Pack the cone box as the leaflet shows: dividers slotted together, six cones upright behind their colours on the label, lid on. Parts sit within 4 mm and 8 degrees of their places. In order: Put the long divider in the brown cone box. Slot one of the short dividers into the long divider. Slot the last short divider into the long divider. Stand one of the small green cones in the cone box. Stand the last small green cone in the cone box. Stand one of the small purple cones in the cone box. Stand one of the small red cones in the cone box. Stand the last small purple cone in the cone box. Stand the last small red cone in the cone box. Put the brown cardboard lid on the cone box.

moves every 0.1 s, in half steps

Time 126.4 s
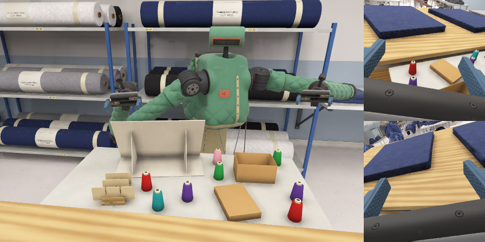C521 R442571478508507401400505492110e401656614 L639574505447507415416510553110e759593635

R501496503 L501498503
R501494503 L501494503
R501486503e499488496 L501488503e499492497
R501476504e499478497 L501480504e499484497
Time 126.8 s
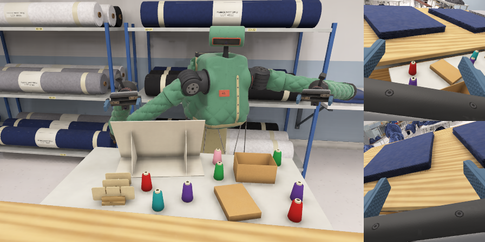C521 R442570478508507401400505492110e401655614 L638573505447507415416510553110e759593635

R502468505e499470497 L501470504e499474497
R502460505e499462496 L502462505e499466497
R501452503e498454495 L503452503e499456496
R501446503e495448490 L501446503e500452494
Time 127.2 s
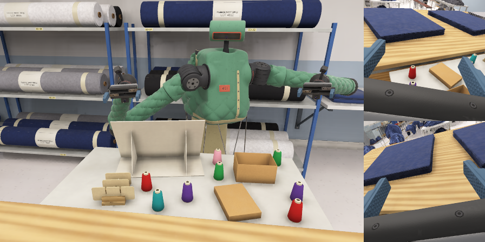C521 R442561478508507401400505492110e401647614 L639564505447507415416510553110e759585635

R501446503e494450487 L501446503e500454494
R501452503e496456492 L501454503e499460496
R501456503e499458496 L501458503e499462496
R501458504e501458498 L501460503e499462496
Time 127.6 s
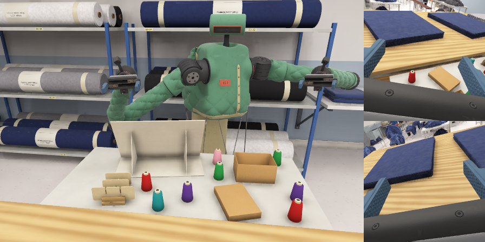C521 R442552478508507401400505492110e401638613 L638555505447507415416510553110e759576635

R501452504e499454496 L501454503e499458496
R501454504e498454495 L501454504e499458496
R501454503e498456495 L501456504e499460496
R501454503e498454495 L503456503e499458496
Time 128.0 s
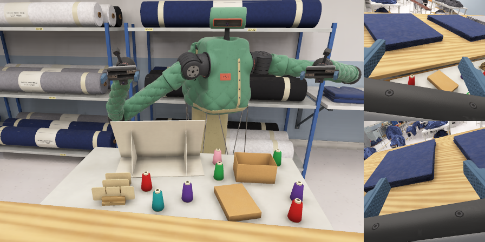C521 R442543478508507401400505492110e400629613 L638545505447507415416510553110e759567635

R501454503e499456496 L503456503e499460497
R503454503e499456496 L501454503e499460496
R503452503e498454495 L501454503e499458496
R501454504e499454497 L501454503e499458496
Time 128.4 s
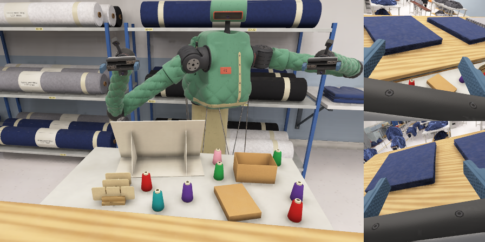C521 R442533478508507401400505492110e401620613 L639536505447507415416510553110e759557635

R501456504e499454497 L501456504e499458497
R501454504e498454495 L501456504e499460496
R501454503e498454493 L503456503e499460496
R501454503e499456496 L503456503e499460496
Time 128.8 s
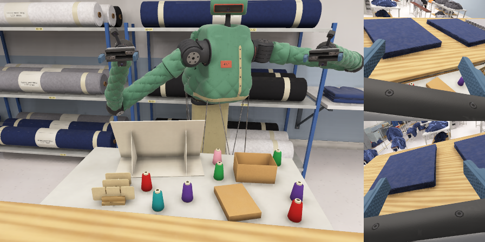C521 R442524478508507401400505492110e401611613 L639527505447507415416510553110e759548635

R503452503e499454496 L501454503e499456496
R502450505e498450495 L501450504e499454496
R501454504e498454495 L501454504e499458496
R501454504e498454495 L502456505e499460496
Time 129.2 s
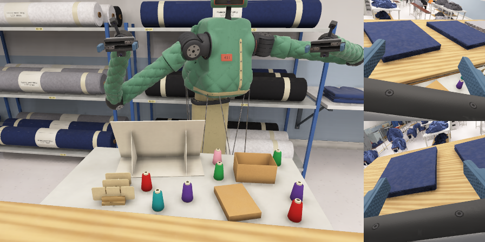C521 R442515478508507401400505492110e401601613 L638518505447507415416510553110e759539635

R501454503e498456495 L503458503e499460496
R503458503e499456496 L501460503e499462496
R503464503e502460501 L501466503e498466495
R501474504e501470503 L501474504e499476497
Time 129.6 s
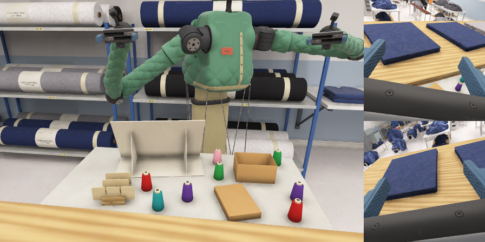C521 R442507478508507401400505492110e401593614 L638510505447507415416510553110e759530635

R501482504e501480498 L502482505e499486496
Le501496498
hold
hold
hold
